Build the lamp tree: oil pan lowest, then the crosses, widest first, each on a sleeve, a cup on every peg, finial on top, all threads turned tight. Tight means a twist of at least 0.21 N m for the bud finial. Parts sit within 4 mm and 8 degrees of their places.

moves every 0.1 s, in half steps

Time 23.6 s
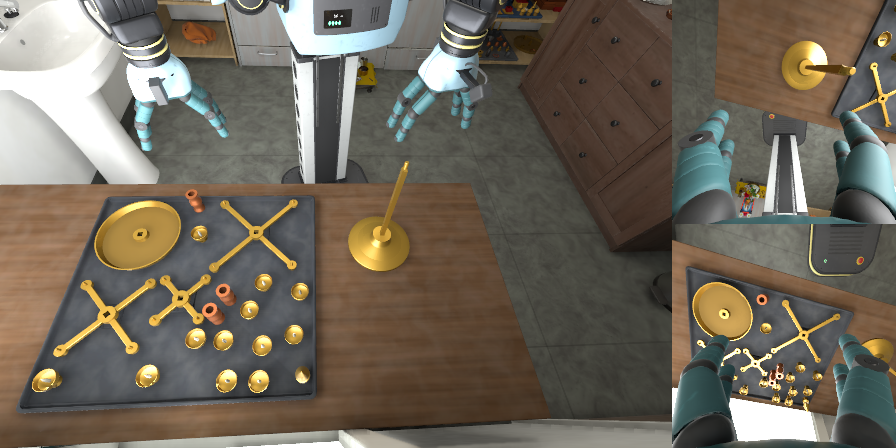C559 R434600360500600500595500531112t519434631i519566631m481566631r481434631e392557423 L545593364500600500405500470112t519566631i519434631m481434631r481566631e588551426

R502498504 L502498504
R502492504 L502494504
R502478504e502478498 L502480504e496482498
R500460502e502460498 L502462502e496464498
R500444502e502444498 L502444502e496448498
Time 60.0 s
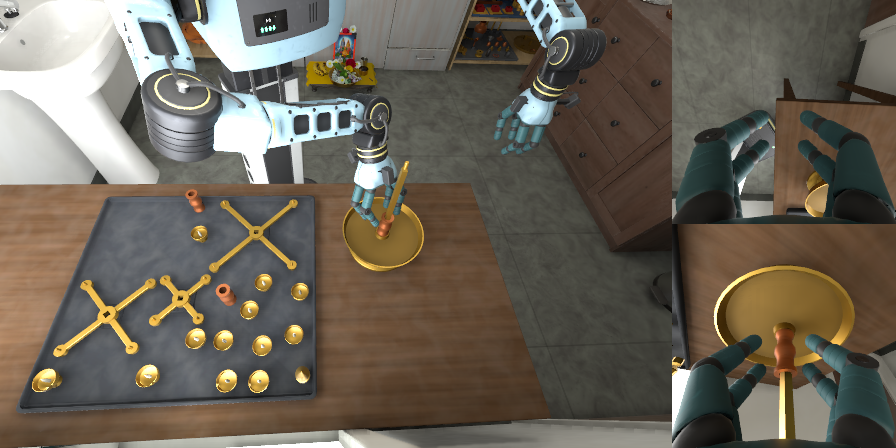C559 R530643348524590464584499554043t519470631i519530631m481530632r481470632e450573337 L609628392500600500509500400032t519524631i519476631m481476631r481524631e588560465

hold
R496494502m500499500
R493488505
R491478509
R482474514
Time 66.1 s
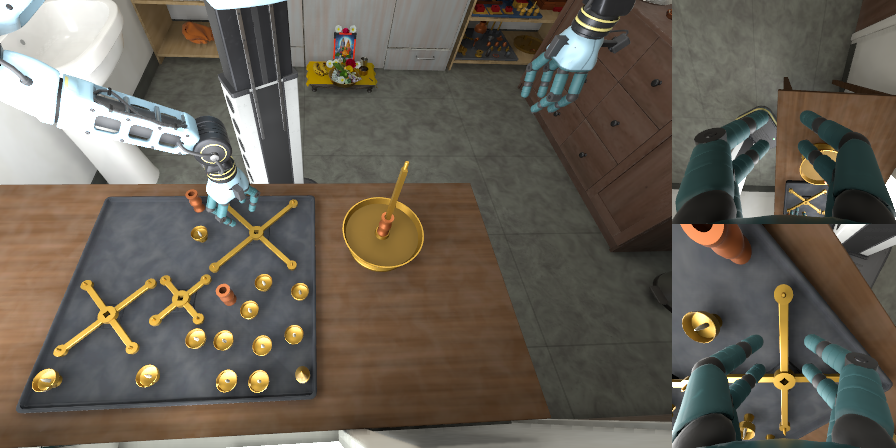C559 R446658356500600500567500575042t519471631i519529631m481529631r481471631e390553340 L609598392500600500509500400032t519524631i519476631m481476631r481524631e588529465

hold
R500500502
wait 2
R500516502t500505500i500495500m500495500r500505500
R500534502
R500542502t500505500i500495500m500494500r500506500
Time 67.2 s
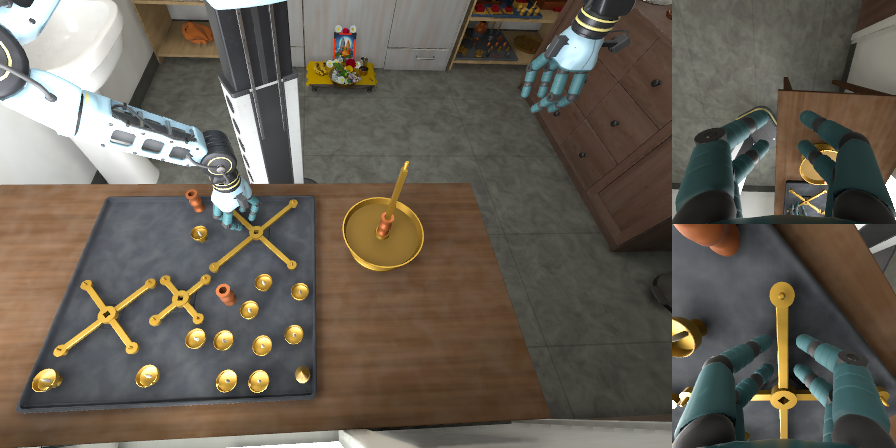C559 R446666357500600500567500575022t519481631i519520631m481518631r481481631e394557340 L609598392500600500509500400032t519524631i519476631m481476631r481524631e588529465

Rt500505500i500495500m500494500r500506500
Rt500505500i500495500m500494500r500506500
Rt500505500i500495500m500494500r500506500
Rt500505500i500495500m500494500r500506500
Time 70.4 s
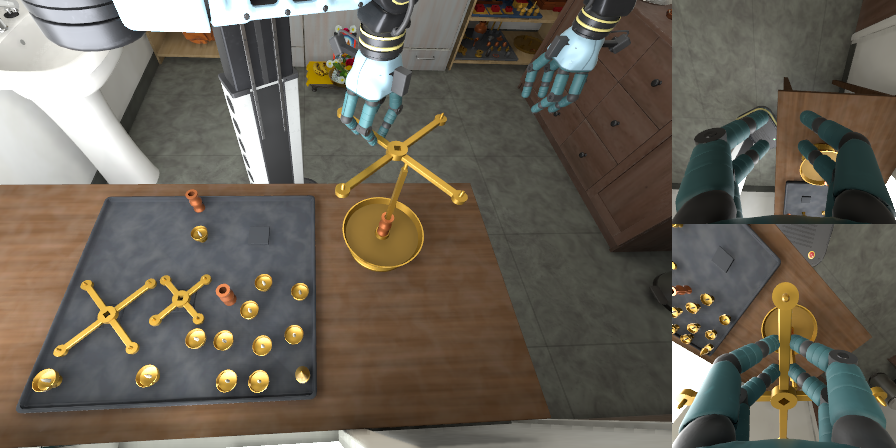C559 R516591355503600496570501571005t519490630i519511631m481511631r481490631e443532333 L609598392500600500509500400032t519524631i519476631m481476631r481524631e588529465

R532506502e531500512
R512506499
R502502498497500496500
hold
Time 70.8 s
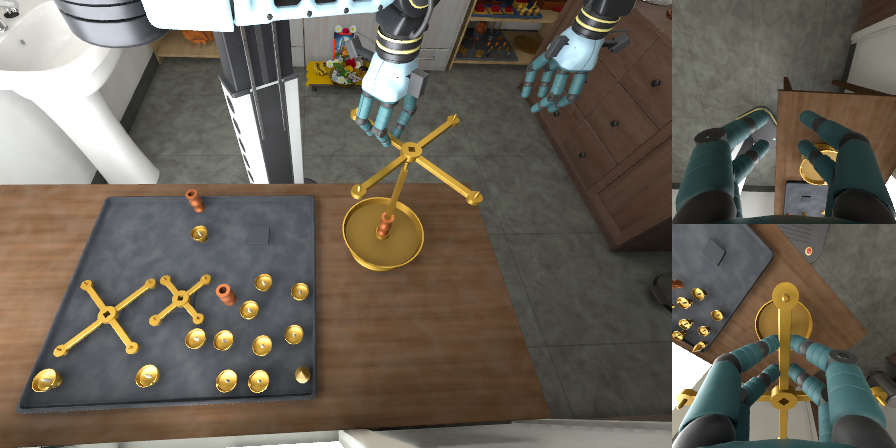C559 R522592355504600496570500571005t519490630i519511631m481511631r481490631e447532335 L609598392500600500509500400032t519524631i519476631m481476631r481524631e588529465

Rt500526484i500460468
hold
R496496502498500496500
hold
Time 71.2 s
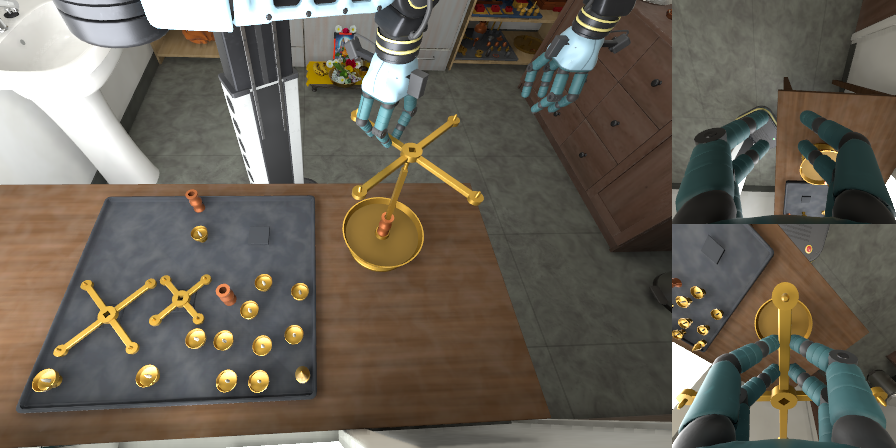C559 R523592355504600495570500571005t519490630i519511631m481511631r481490631e447532335 L609598392500600500509500400032t519524631i519476631m481476631r481524631e588529465

R496498502
R494504499500498496500
R494508499
R494512499500498496500
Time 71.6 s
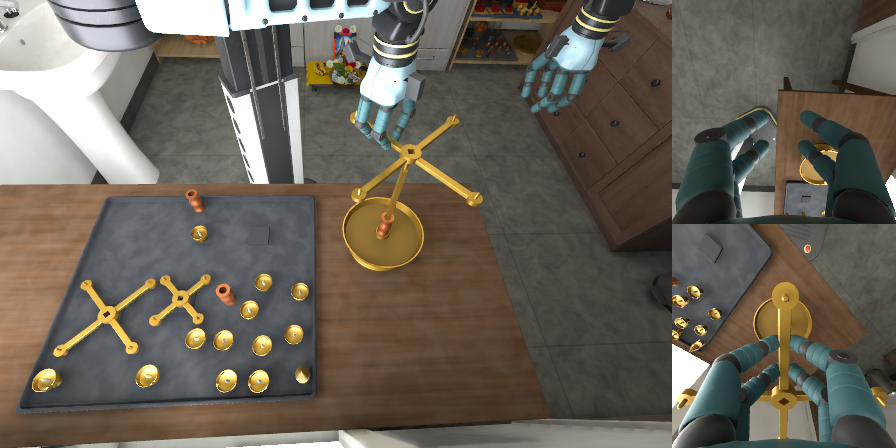C559 R522593355506600496570499572005t519490630i519511631m481511631r481490631e446533334 L609598392500600500509500400032t519524631i519476631m481476631r481524631e588529465

R494514499
R496518502
R496520502
R496520502
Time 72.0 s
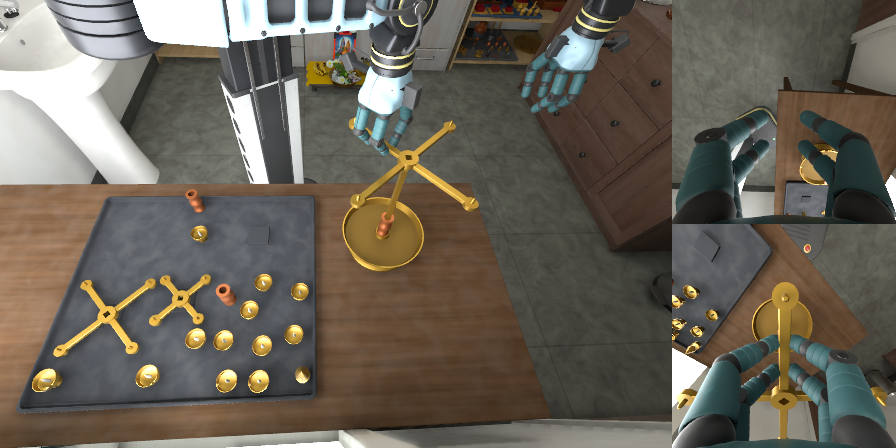C559 R522597355506600497570498572005t519490630i519511631m481511631r481490631e445535334 L609598392500600500509500400032t519524631i519476631m481476631r481524631e588529465

R496522502
R496524502
R496530502
R498538500
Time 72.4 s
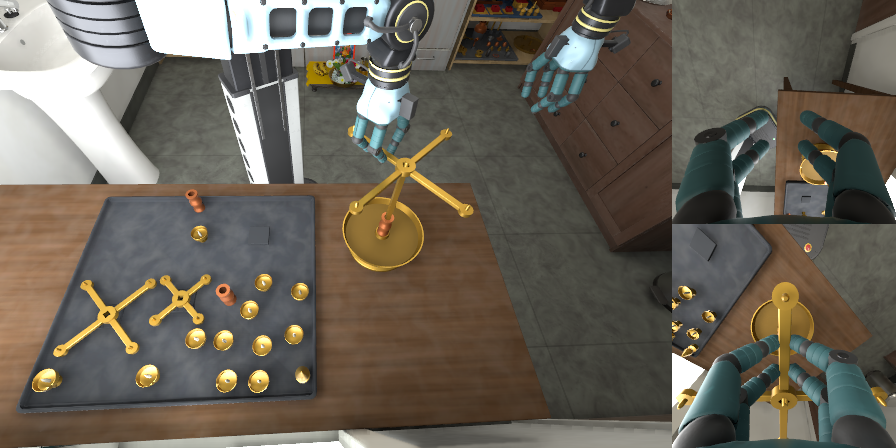C559 R522602355506600497570498572005t519490630i519511631m481511631r481490631e445537334 L609598392500600500509500400032t519524631i519476631m481476631r481524631e588529465

R498556502
R496576502
R496596502
R496610500e512550514
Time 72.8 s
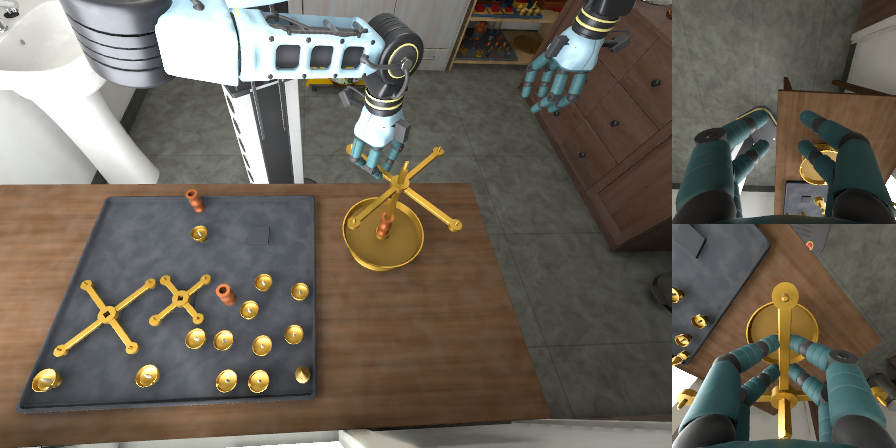C559 R522615355506600497570498572005t519490630i519511631m481511631r481490631e446543335 L609598392500600500509500400032t519524631i519476631m481476631r481524631e588529465

R496612502e514550516
R496608502t499526485m500457464e516550518
R496596502e516550520
R496580502e512540518
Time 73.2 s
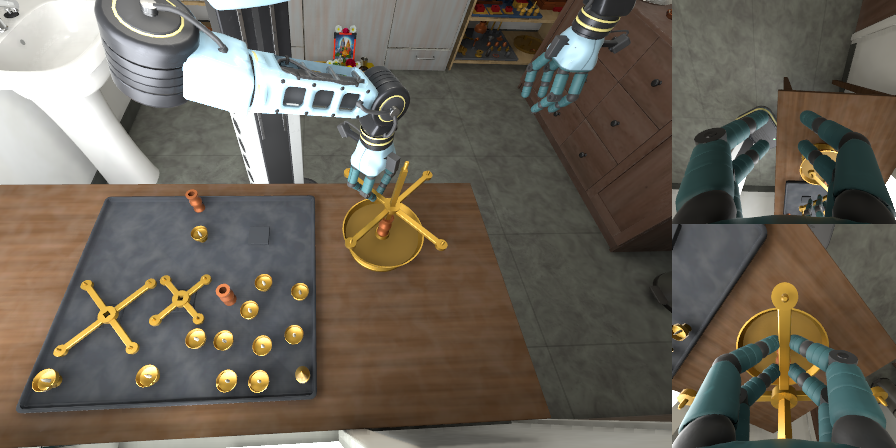C559 R522632355506600497570498572005t518490630i519511631m481511631r481489631e449551338 L609598392500600500509500400032t519524631i519476631m481476631r481524631e588529465

R496560502
R496538500
R496520502
hold
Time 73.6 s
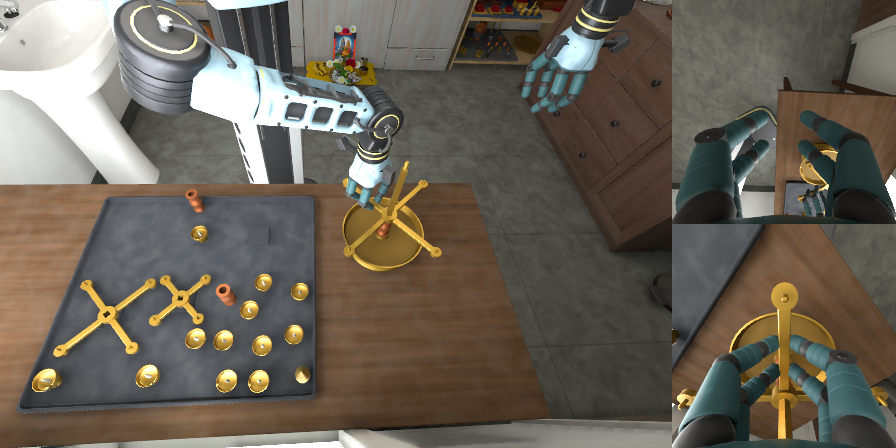C559 R522639355506600497570498572005t518490630i519511631m481511631r481490631e450555340 L609598392500600500509500400032t519524631i519476631m481476631r481524631e588529465

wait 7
R496496500
hold
hold
R496498502500500500500t500520489i500467478m500465475r500534477
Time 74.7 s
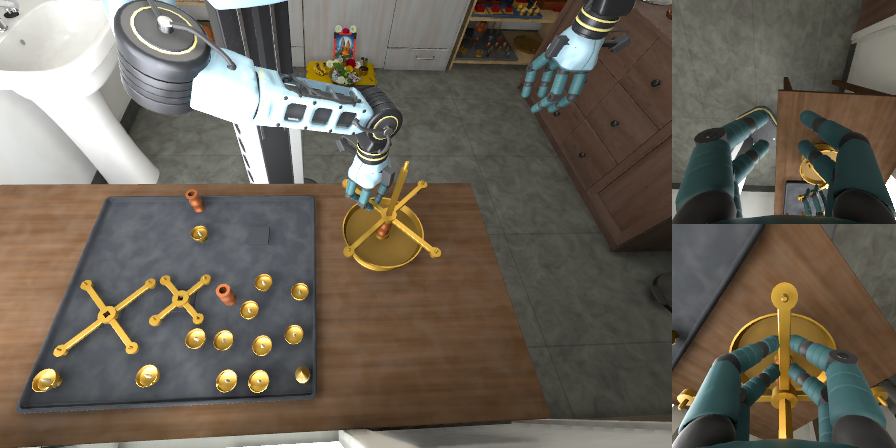C559 R522640355506600497570498572005t518490630i519511630m481511631r481490631e449555340 L609598392500600500509500400032t519524631i519476631m481476631r481524631e588529465

Rt500507497i500488494m500486494r500513494
Rt500499500i500501500m500501500r500499500
Rt500497500i500503500m500503500r500497500
Rt500495500i500504500m500504500r500495500
